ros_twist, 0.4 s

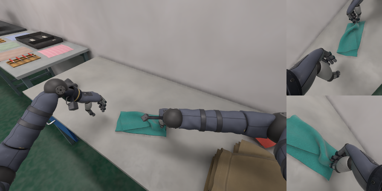R 520 -97 838, 3 0 -100, 100 -3 3, 2, tips 16 35 125, 23 51 126, 3 51 127, -12 47 121, -28 49 109. L 546 228 908, 0 0 -100, -64 77 0, 32, tips 15 -23 124, 21 -70 125, 4 -71 125, -12 -71 122, -28 -73 109. Base. Head 0 42. Camera 134 0 1388, 74 0 -67, 0 -100 0

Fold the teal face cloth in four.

right_twist: {linear: {x: -0.011, y: -0.003, z: -0.001}, angular: {x: 0.00, y: 0.00, z: 0.00}}
right_gripper: {position: 0.005}
right_thumb: {thumb_x: -0.003, thumb_y: -0.053, thumb_z: 0.012}
right_index: {index_x: 0.001, index_y: 0.052, index_z: 0.012}
right_middle: {middle_x: 0.000, middle_y: 0.045, middle_z: 0.007}
right_ring: {ring_x: -0.003, ring_y: 0.040, ring_z: 0.003}
right_little: {little_x: -0.004, little_y: 0.036, little_z: 0.003}
left_twist: {linear: {x: 0.000, y: 0.000, z: 0.000}, angular: {x: 0.00, y: 0.00, z: 0.00}}
left_gripper: {position: 0.032}
left_thumb: {thumb_x: 0.000, thumb_y: 0.000, thumb_z: 0.000}
left_index: {index_x: 0.000, index_y: 0.000, index_z: 0.000}
left_middle: {middle_x: 0.000, middle_y: 0.000, middle_z: 0.000}
left_ring: {ring_x: 0.000, ring_y: 0.000, ring_z: 0.000}
left_little: {little_x: 0.000, little_y: 0.000, little_z: 0.000}
cmd_vel: {linear: {x: 0.000, y: 0.000}, angular: {z: 0.000}}
head: {pan: 0.00, tilt: 0.00}
